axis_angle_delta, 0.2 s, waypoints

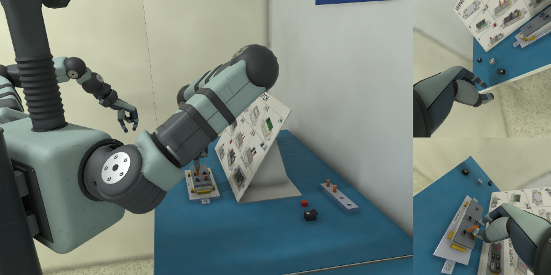R 438 -62 87, 1 0 -100, 87 50 1, 0, tips 13 30 104, 14 46 106, 5 38 53, -8 36 46. L 461 255 149, 0 0 -100, -94 35 0, 8, tips 13 -25 105, 13 -54 106, 5 -36 62, -8 -34 55. Base. Camera -273 -647 517, 74 57 -35, 59 -80 -6

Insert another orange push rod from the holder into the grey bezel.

right position: -0.2 0.0 -0.2; rotation: 0.69 -0.72 0.00 1.3; thumb: 0.1 0.9 -0.3; index: 0.2 -1.0 -0.4; middle: 0.0 0.0 0.0; ring: 0.0 0.0 0.0
left gripper: 0.8; thumb: 0.0 0.0 0.0; index: 0.0 0.0 0.0; middle: 0.0 0.0 0.0; ring: 0.0 0.0 0.0
base: 0.0 0.0 0.0
